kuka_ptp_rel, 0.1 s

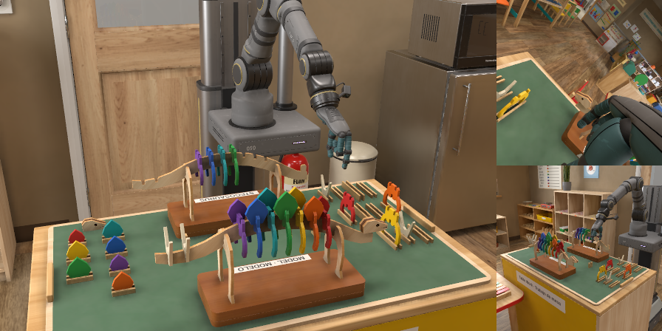R joints -9 24 -10 94 8 25 -5, 593 19 201, 0 0 -100, 100 0 0, 37, tips 13 6 105, 12 74 106, 5 36 62. Torso joints 498. Base. Camera 1583 -530 653, -87 30 -39, 32 95 0

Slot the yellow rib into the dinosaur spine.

PTP_REL {A1 -2.07, A2 4.07, A3 -0.76, A4 -4.04, A5 -0.58, A6 0.21, A7 2.76}
GRIP(36.9)
